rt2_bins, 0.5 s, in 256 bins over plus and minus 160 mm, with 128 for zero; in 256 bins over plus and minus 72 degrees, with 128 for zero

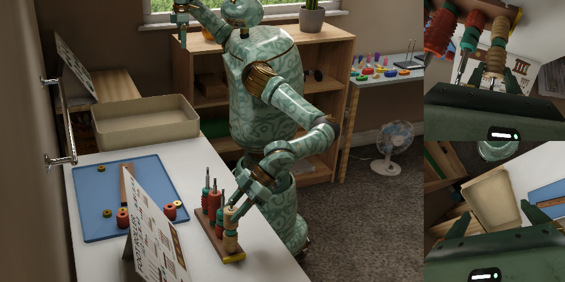R 352 -101 411, 1 0 -100, -1 100 0, 110. L 301 732 152, 65 14 -75, -21 98 0, 42. Base. Camera 522 1743 933, -14 -87 -47, -99 16 1

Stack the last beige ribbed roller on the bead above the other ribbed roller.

0 128 128 128 128 128 128 0 128 128 128 128 128 128 128 128 128 128
